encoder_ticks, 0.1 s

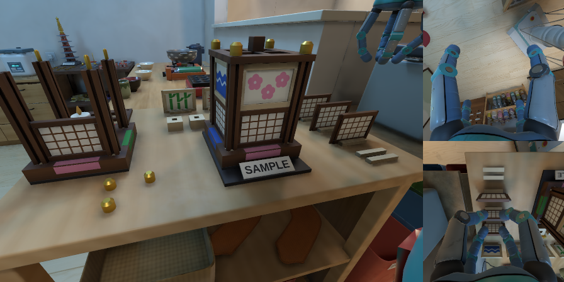R joints 76 133 -86 121 108 -77 -16, 232 -569 189, 0 0 -100, 95 30 0, 29, tips 0 -21 123, 21 0 123, 0 22 123, -22 0 123. L joints 113 99 -83 118 -60 102 -46, 337 381 332, 0 0 -100, 0 -100 0, 126, tips 0 73 123, 73 0 123, 0 -73 123, -73 0 123. Torso joints 393. Base. Head -41 30. Camera 145 -59 229, 66 -57 -50, -65 -76 0
2916,3559,1071,3421,3281,1178,1868,29,0,-21,123,21,0,123,0,22,123,-22,0,123,3336,3178,1109,3386,1365,3206,1524,126,0,73,123,73,0,123,0,-73,123,-73,0,123,393,0,0,2048,1585,2388

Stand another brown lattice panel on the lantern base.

2872,3528,998,3437,3229,1293,1886,30,0,-21,123,22,0,123,0,22,123,-22,0,123,3336,3178,1109,3386,1365,3206,1524,126,0,73,123,73,0,123,0,-73,123,-73,0,123,393,0,0,2048,1585,2388
